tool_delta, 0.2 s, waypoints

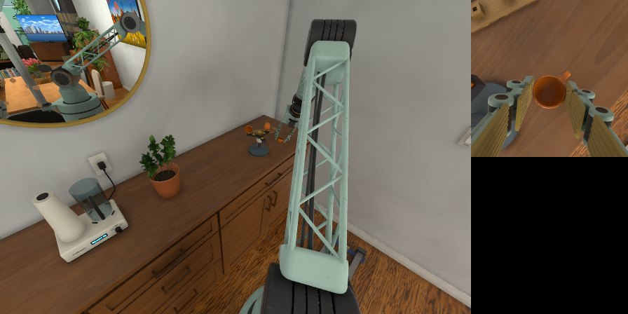R 307 689 1116, -16 92 36, 94 25 -22, 48. Camera 778, 0 61 79, 100 0 0

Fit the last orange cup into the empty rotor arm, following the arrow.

R500486473510494516490
